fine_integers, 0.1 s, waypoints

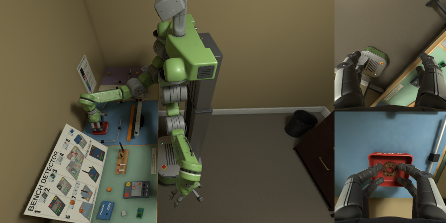R 567 42 37, 0 0 -100, 3 100 0, 31, tips 19 -23 146, 18 24 146, -18 23 146, -18 -23 146. L 64 550 103, 0 0 -100, 88 47 0, 126, tips 18 74 147, 18 -74 147, -18 -74 147, -18 74 147. Base. Camera 171 799 974, -6 -66 -74, -99 11 -1
56667,4173,3656,524,31411,9,3110,1888,-2323,14601,1842,2387,14648,-1842,2349,14650,-1842,-2345,14630,6365,55006,10331,-16172,-26911,15,12610,1842,7400,14658,1842,-7406,14655,-1842,-7405,14655,-1842,7408,14654,0,0,0

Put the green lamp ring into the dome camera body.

56876,3571,5576,631,31402,16,3697,1889,-2684,14600,1842,2661,14647,-1842,2714,14631,-1842,-2679,14630,6318,55026,10322,-16173,-26914,9,12610,1842,7400,14657,1842,-7406,14654,-1842,-7405,14655,-1842,7408,14653,40,9,-3
